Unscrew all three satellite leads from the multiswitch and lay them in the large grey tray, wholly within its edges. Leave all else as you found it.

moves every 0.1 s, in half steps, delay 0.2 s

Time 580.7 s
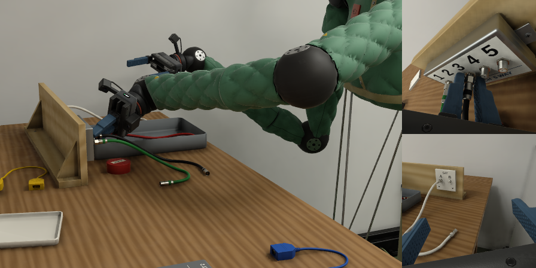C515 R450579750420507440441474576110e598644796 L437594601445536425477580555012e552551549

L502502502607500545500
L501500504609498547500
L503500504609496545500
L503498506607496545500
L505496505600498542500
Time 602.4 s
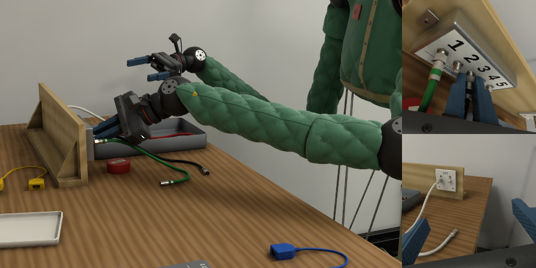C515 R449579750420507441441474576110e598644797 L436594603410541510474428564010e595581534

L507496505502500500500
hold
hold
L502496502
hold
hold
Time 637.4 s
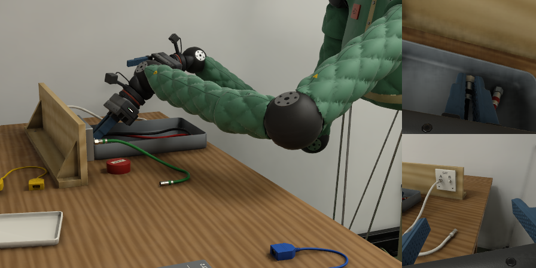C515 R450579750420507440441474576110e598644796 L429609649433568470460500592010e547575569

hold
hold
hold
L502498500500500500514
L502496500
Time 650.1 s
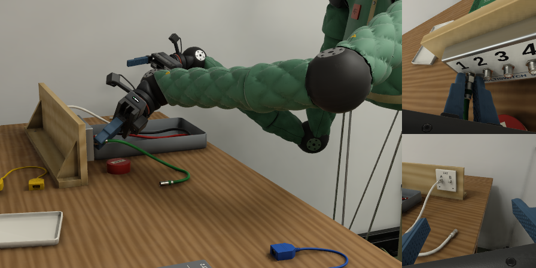C515 R450579749420507440441474576110e598644796 L441594590439551439468554578012e566551537

L501500506609500547500
L501500508609498547500
L501498508603498544500
L503496508598498541500e585556486
L505496507578498530500e560548496
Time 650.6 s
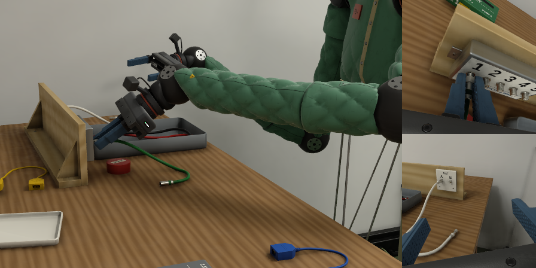C515 R450579749420507440441474576110e598644796 L441594592415552496467453582011e593563526

L507496507556498521500e541546505
L507498507530498511500
L507498507
hold
hold
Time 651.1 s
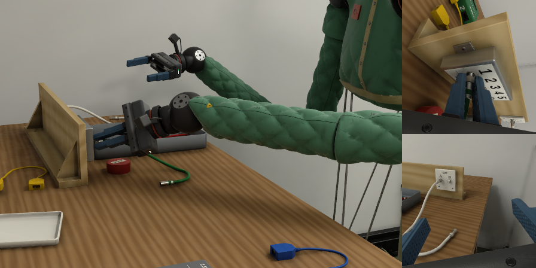C515 R449579750420507441441474576110e598644797 L441594592407534514478418553010e604572526

L502496502500500500500
hold
hold
hold
L502496502
hold
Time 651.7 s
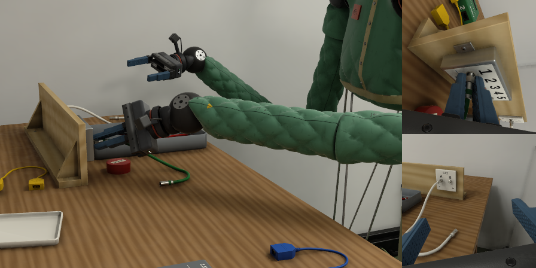C515 R450579749420507440441474576110e598644796 L441594592407534515478418553010e604572526

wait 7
L507498503496500499510
L511498504489500494507
L513500506469500487500
L513498504448500478500
L509498503422498468500
L506498499404498461500
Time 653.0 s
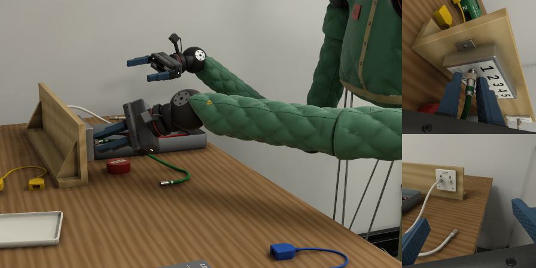C515 R450579749420507441441474576110e598644796 L442594592409541509474428565017e600565524

L504498499393500455500
L504498497389500451500
L502496498387498452500
L499494496391498453500
L495492495399498456500
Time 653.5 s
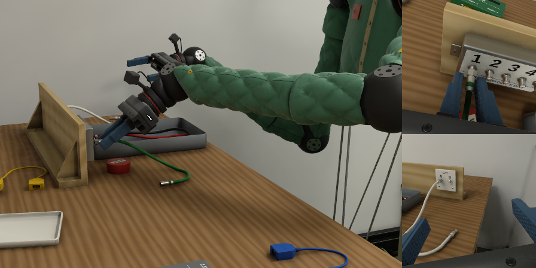C515 R449579749420507441441474576110e598644796 L443595591429558460463517591017e574552532

L493490495410498460500
L495492497443496475500
L498494500476498490500
hold
hold
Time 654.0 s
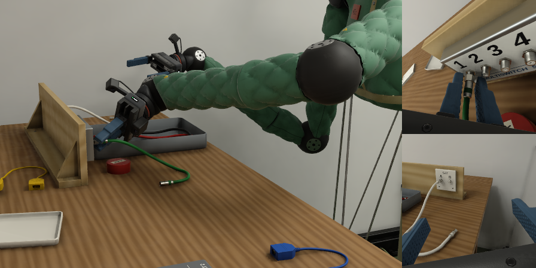C515 R449579750420507440441474576110e598644796 L442594590445535424478582553017e557545543

L502498502509500505483
L500500502524500510500
L500500502555500523500
L501502504581500533500
L501502504598500541500
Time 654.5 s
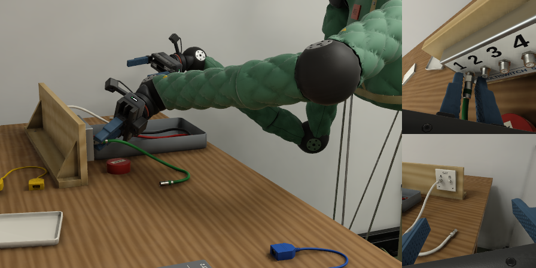C515 R450579750420507440441474576110e598644796 L442594590443541428474574562012e561547540

L501502506607500545500e599538447
L501500506609498547500
L501498506609498547500
L501496508604498544500
L503496508600498540500e585562488
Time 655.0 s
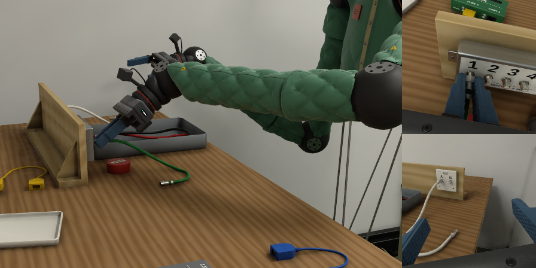C515 R450579749420507440441474576110e598644796 L441594591422559479463483591011e588558526

L505496507578498532500e561552498
L507496507554498521500e539546506
L507496507530498509500e519532507
hold
hold
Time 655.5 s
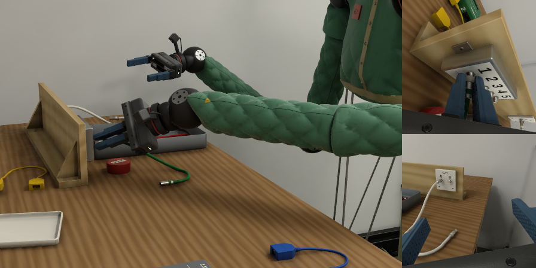C515 R449579750420507441441474576110e598644797 L441594592407535514478419555010e603570525

hold
L502496502500500500500
hold
hold
hold
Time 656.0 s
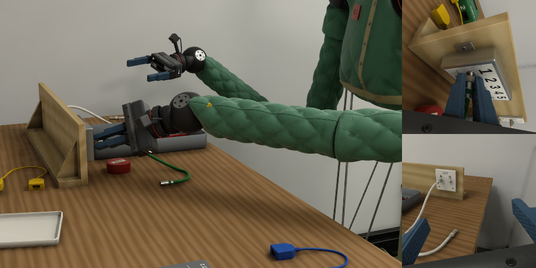C515 R450579749420507440441474576110e598644796 L441594592407534515478418553010e603570525

L502496502
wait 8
L507498503496500499510
L509498505489500496507
L513498506469500487500
L513498504448500478500
L508498501422498468500
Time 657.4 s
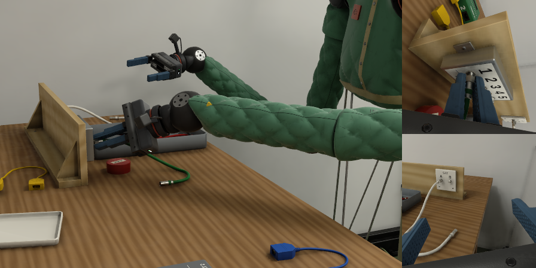C515 R450579749420507440441474576110e598644796 L441594592408537513476421557019e602567524

L506502501404498461500
L504498499394500457500
L504496499389500453500
L501496496389498453500
L497492496391498453500
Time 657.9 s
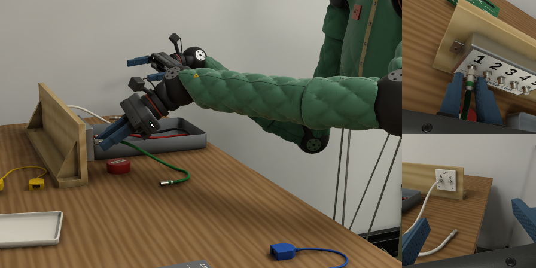C515 R450579750420507441441474576110e598644796 L443595592424558472462496593017e580552529

L495492495397496454500
L493492495412496460500
L496494499445496475500
L500494500478498491500
hold
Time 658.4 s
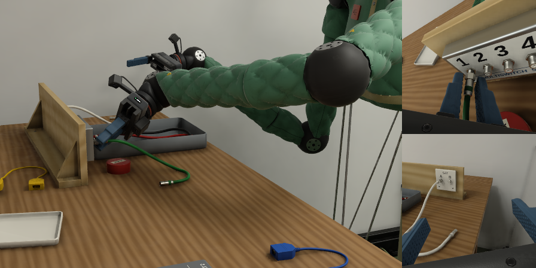C515 R449579750420507440441474576110e598644796 L442594590444537426477579557017e557544542

L502496500500500500500
L500498502502500500483
L500500502509500503500
L500500502522500509500
L500500502550500520500
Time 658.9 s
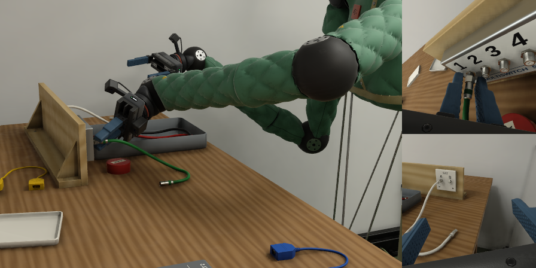C515 R450579750420507440441474576110e598644796 L442594590445535424478581554016e557544542

L501502504579500534500
L501502504596500543500e585538449
L499502504607500545500
L499500506609498545500
L499498506607496545500
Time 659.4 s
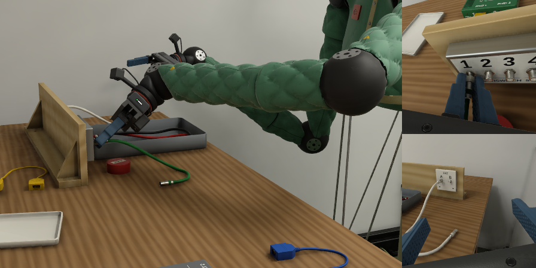C515 R450579749420507440441474576110e598644796 L441594591432558455464528589010e575551531

L499498506602496542500
L501496508598498541500e585556484
L503496508581498533500e564550494
L505496507561498524500
L507496507536498512500
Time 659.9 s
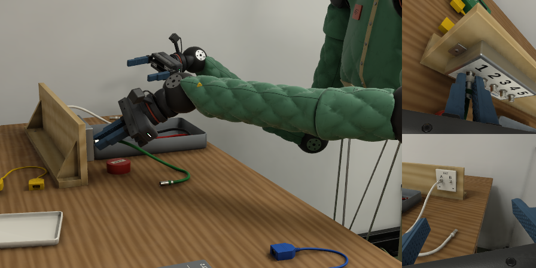C515 R450579749420507440441474576110e598645797 L441594592411544507472434570010e600565524

L507498507515500504500
hold
hold
L507498505495500497510
L509498505489500494507
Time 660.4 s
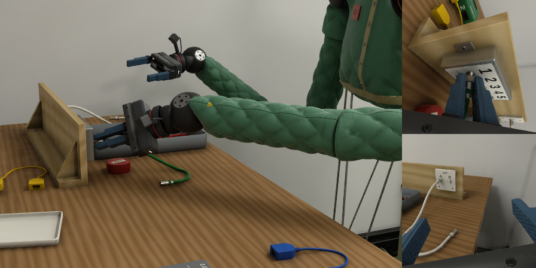C515 R450579750420507440441474576110e598645797 L441594592407534515478418553010e603569525

L509498505470500489500
L507498503448500480500
L505500503422498468500
L506500499404498461500
L506498499394500457500
